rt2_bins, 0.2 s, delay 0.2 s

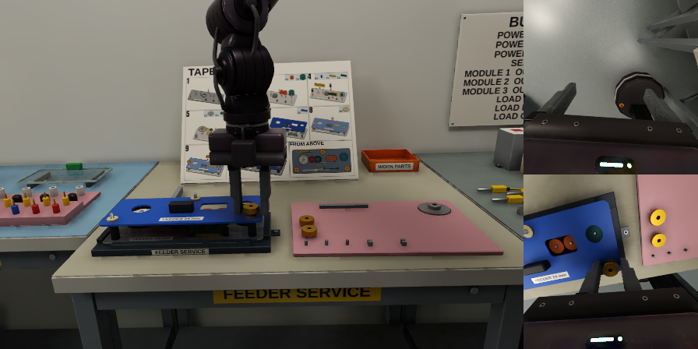R 379 -138 68, 0 0 -100, -85 -53 0, 32. L 486 356 158, 0 0 -100, 0 -100 0, 110. Base. Camera -14 278 307, 63 -71 -31, -76 -65 -4

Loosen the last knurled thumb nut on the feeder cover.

0 128 129 128 128 128 78 182 128 128 128 128 128 128 0 128 128 128
